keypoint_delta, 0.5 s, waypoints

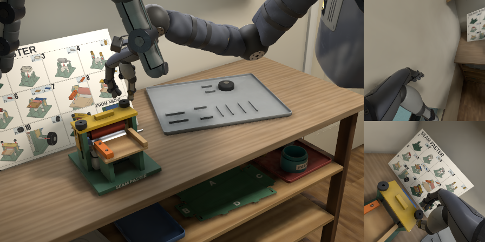R -165 447 964, 1 100 0, -81 1 58, 31, tips 15 24 125, 24 70 125, 7 70 126, -10 40 66, -22 39 60. L -82 105 286, 0 100 0, 99 0 -12, 96, tips 15 12 123, 21 -106 124, 4 -106 125, -13 -107 122, -28 -104 102. Base. Camera 619, -2 48 88, 100 4 0

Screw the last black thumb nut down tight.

R502500500510501548487501455t500498500i500501500m500502500r500500500l501500499 L500500501 B500500500
